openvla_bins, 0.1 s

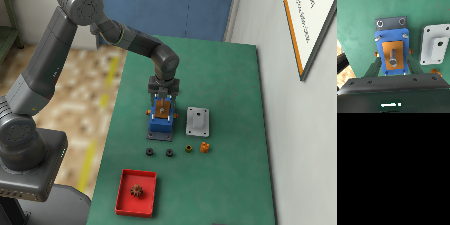R -23 -33 1468, -6 66 75, 99 10 -1, 65. Base. Camera 1175, 6 -66 -75

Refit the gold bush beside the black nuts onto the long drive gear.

129 118 122 128 128 128 152 128 128 128
